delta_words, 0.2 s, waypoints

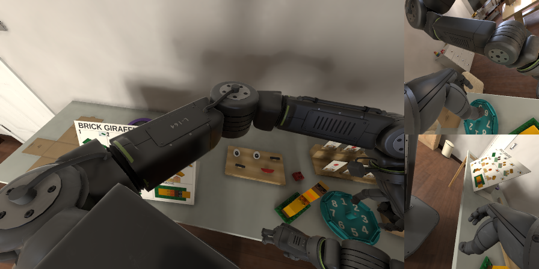R 211 557 42, -1 100 0, -82 0 58, 47, tips 13 9 104, 20 68 105, 5 69 105, -9 34 55, -18 32 50. L 384 396 92, 1 100 1, -50 0 86, 30, tips 13 -9 104, 12 -68 106, 5 -36 62, -8 -34 55, -18 -33 50. Base. Head 31 50. Camera 1403, 0 77 64, 100 0 0

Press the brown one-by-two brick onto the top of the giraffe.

done
